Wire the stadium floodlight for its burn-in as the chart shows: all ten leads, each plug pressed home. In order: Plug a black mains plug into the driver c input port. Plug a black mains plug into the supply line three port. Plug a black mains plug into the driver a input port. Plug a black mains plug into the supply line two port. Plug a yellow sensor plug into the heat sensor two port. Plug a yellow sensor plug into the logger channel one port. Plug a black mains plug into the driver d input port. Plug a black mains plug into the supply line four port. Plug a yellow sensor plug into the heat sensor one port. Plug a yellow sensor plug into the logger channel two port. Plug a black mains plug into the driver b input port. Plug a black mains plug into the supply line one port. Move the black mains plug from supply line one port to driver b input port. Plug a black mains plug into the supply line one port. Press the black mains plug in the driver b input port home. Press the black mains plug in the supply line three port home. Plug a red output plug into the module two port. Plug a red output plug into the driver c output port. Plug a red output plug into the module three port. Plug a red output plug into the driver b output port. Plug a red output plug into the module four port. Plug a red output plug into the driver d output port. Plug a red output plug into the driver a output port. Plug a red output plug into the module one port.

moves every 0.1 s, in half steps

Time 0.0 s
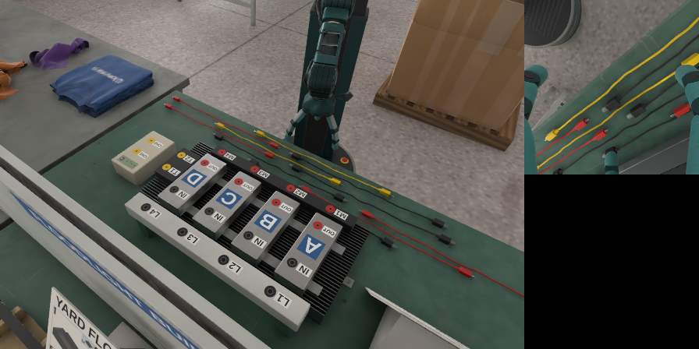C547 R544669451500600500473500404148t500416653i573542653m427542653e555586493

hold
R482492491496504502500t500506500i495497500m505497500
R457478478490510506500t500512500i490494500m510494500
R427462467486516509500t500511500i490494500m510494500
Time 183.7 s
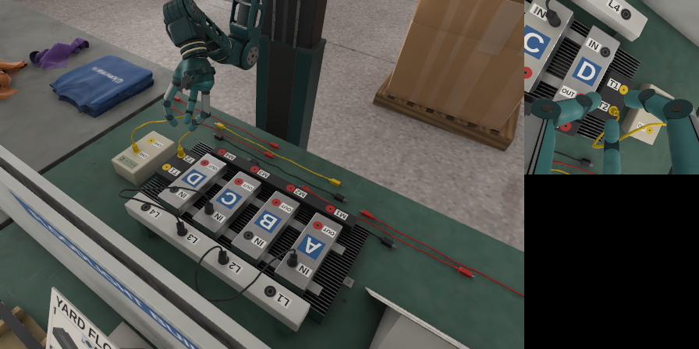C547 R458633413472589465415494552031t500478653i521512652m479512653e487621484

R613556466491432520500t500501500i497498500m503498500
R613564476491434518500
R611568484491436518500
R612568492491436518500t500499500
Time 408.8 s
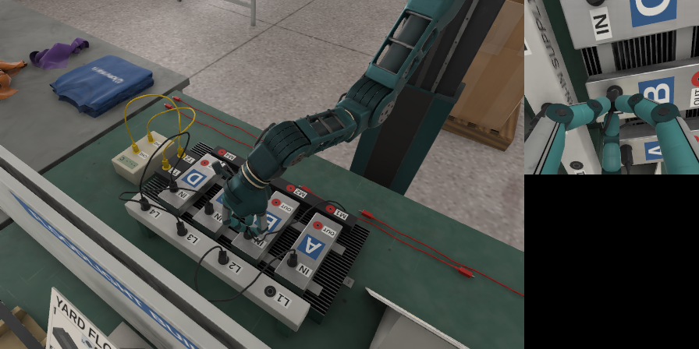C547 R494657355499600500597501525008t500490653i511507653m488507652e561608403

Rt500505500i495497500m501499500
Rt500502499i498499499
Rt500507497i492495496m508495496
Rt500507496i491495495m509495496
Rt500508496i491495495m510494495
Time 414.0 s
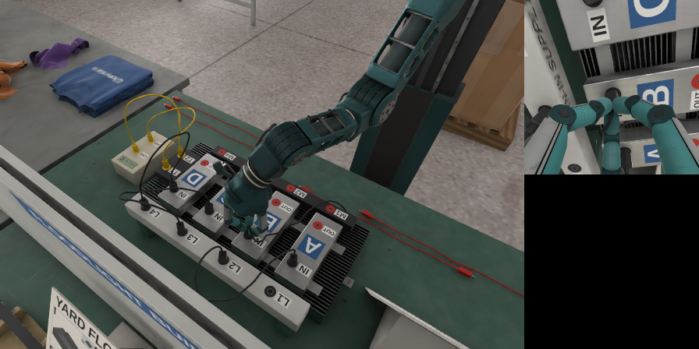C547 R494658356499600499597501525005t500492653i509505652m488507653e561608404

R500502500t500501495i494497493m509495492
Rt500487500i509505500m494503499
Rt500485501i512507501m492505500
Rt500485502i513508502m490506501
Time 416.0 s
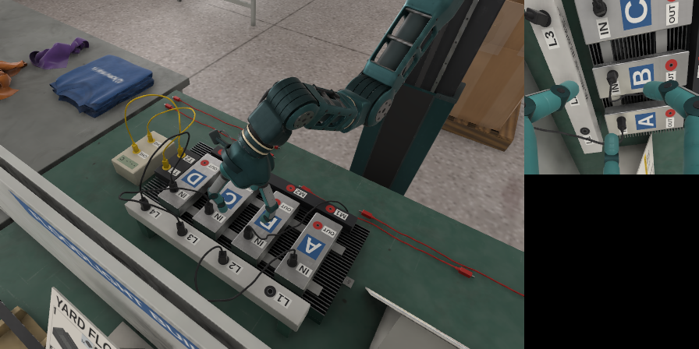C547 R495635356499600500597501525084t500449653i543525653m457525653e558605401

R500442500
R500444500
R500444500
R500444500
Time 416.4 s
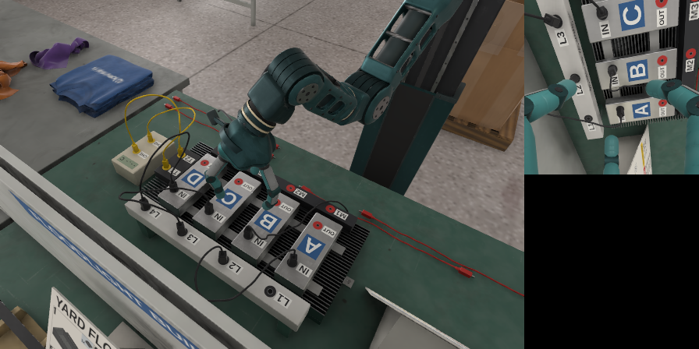C547 R495623356499600500597501525087t500448653i545526652m455526653e555601398

R500446500
R500450500
R500454500
R500460500
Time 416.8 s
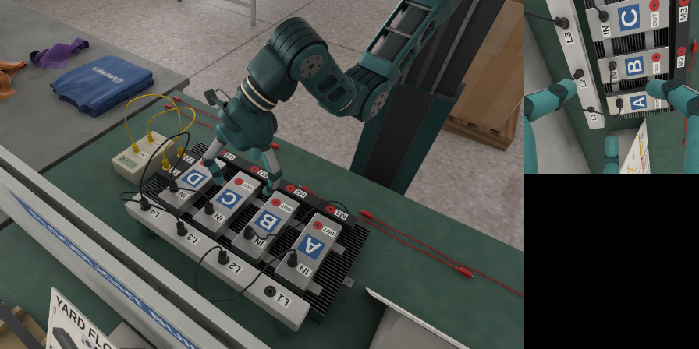C547 R495614356499600500597501525087t500448653i545526652m455526653e551597395

R500466500
R502476500
hold
hold
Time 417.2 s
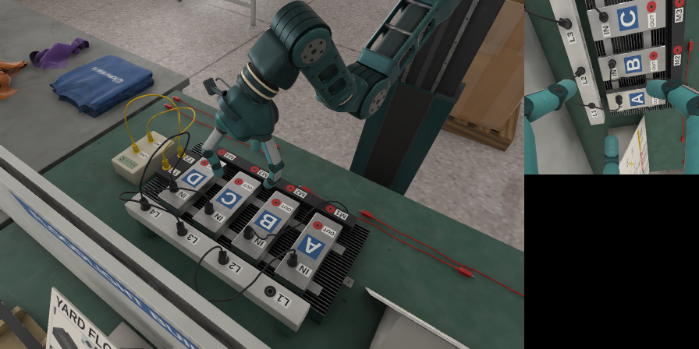C547 R495609356499600500597501525087t500448653i545526652m455526653e550595394

hold
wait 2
R500504500
R500506500
R500504500
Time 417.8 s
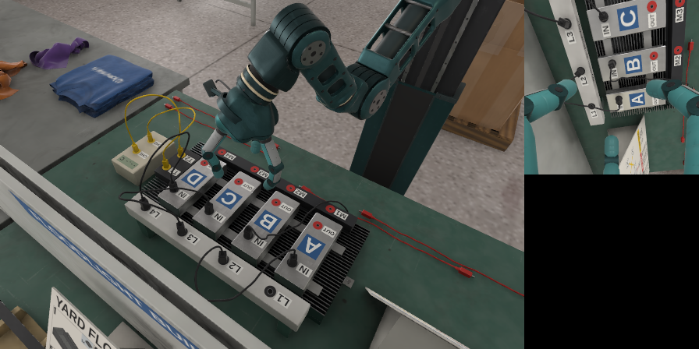C547 R495610356499600500597501525087t500448653i545526652m455526653e550595394

hold
hold
R515518517492512490500t500506500i495497500m504497500
R531536533483524479500t500511500i490494500m509495500
R542556548477536471500t500512500i490494500m510494500
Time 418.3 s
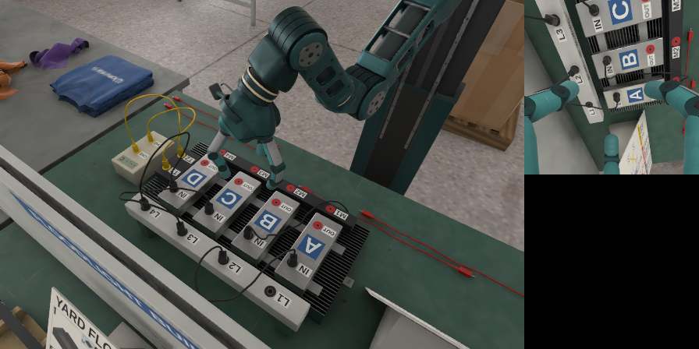C547 R498614359506600494598495517079t500453653i541524652m458524653e551598397

R548564554473544467500t500512500i490494500m510494500
R552572556473550463500t500512500i490494500m511494500
R556574554474552461500t500513500i490494500m512493500
R558576552476552459500t500513500i490494500m512493499
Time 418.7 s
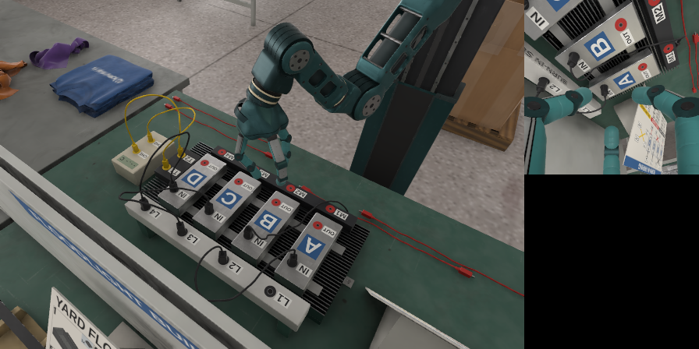C547 R509628369525592470595470487049t500468653i529517653m471517653e557609411

R560574550476552457500t500502500i495497500m505497499
R562572550478552457500t500509497i489494496m511493496
R566570553480552457500t500503500i498499500m502499500
R568566553482552457500t500503499i497498499m503498499
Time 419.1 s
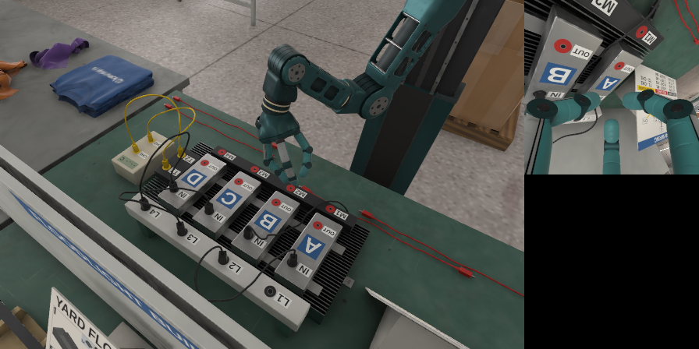C547 R522642380534576445570440462027t500478651i519511651m481511651e570619426

R568560553482552457500t500512495i485491493m515492493
R568556553484552457500t500500501i500500501m500500501
R570554551486552457500t500505499i495497498m505497498
R568552547488552457500t500494503i507504504m493504504
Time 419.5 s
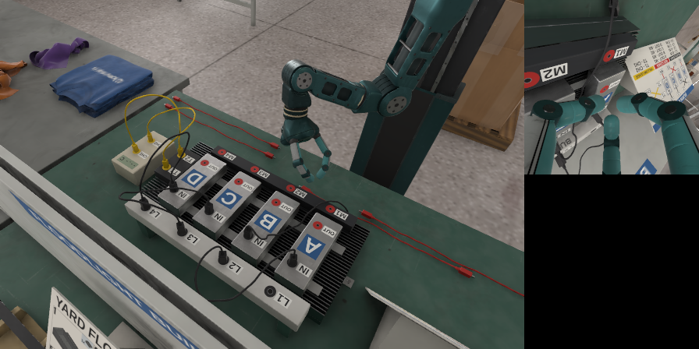C547 R536654390530557424531419451018t500482651i515508650m485508650e588624435

R564548543490554458500
R561548534492554456500
R559548528494554454500
R555550518496552454500
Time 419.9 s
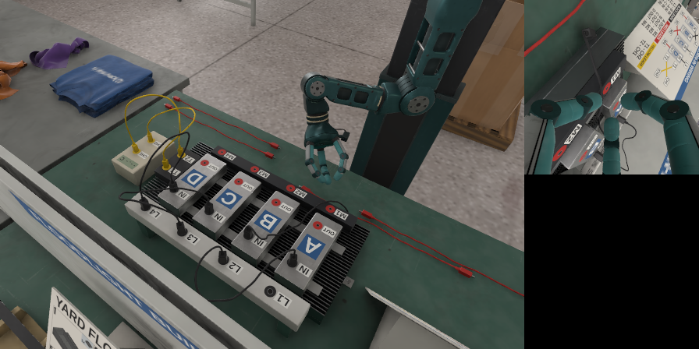C547 R549664397513545412484413453026t500479652i518511652m482511652e604624437

R552552512498550452500
R546556504502546450500
R542558498504544448500
R538562490508538448500
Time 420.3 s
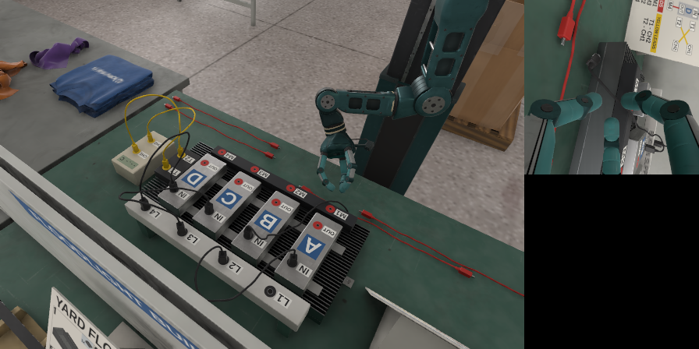C547 R558675399497544410440427467026t500478652i519511652m481511652e613623435

R535560481510532450500
R525548467507520466500
R516532457505508484500
R510518456502502494500
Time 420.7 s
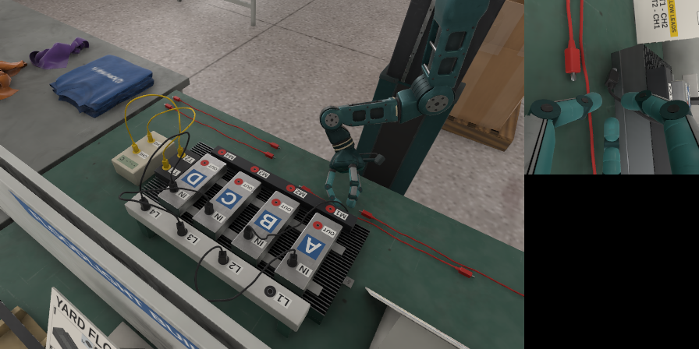C547 R564685392495549413420446474026t500478652i519511652m481511652e614623436

R507510466
R505504482
hold
R500500498
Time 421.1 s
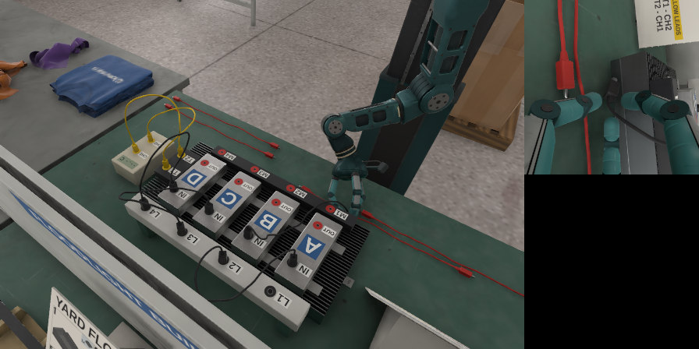C547 R565687388495550413419447474026t500478652i519511652m481511652e614623438

hold
hold
R498502494502492504500
R499504486506482506500
R501504482508478506500
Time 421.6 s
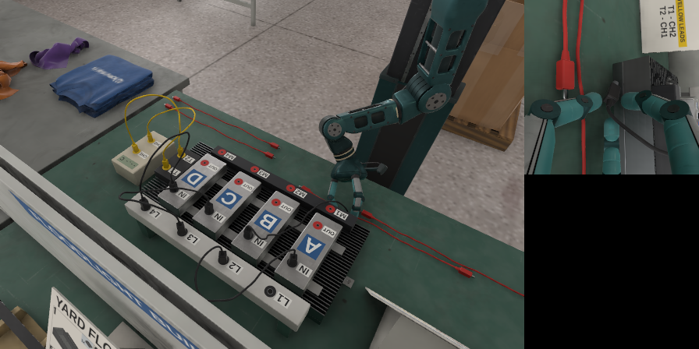C547 R565687386500552414423446467026t500478652i519511652m481511652e612623439

R501504480510478506500
R501504480510476508500
R499504480510476508500
R501504482508478506500
